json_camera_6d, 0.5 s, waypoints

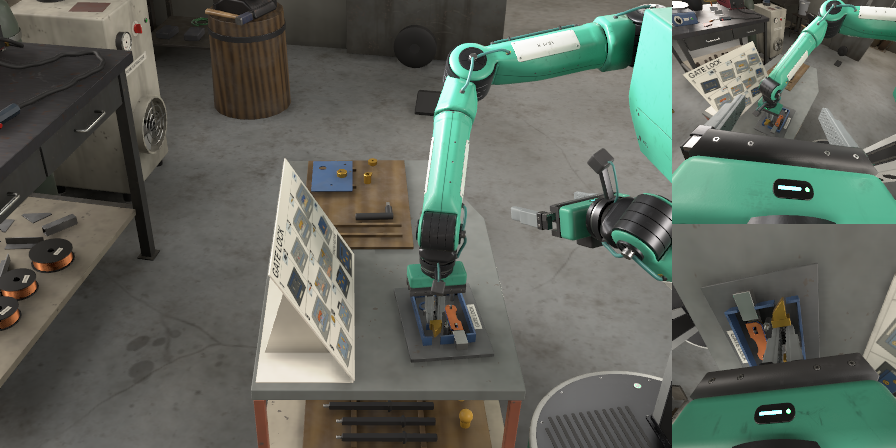R 200 188 1687, 2 83 56, -100 7 -6, 7. L 336 -28 1296, -39 -16 91, 91 -20 36, 110. Base. Camera 1152, -1 -83 -56
{"right": {"position": [0.200, 0.188, 1.687], "rotation": [0.090, 0.552, -0.829, -0.996, 0.066, -0.064], "gripper": 0.007}, "left": {"position": [0.336, -0.028, 1.296], "rotation": [-0.129, -0.966, -0.223, 0.912, -0.204, 0.356], "gripper": 0.110}, "base": [0.000, 0.000, 0.000]}

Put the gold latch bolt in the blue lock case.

{"right": {"position": [0.201, 0.194, 1.689], "rotation": [0.091, 0.540, -0.837, -0.996, 0.068, -0.064], "gripper": 0.000}, "left": {"position": [0.336, -0.027, 1.296], "rotation": [-0.128, -0.967, -0.222, 0.912, -0.203, 0.357], "gripper": 0.110}, "base": [0.000, 0.000, 0.000]}
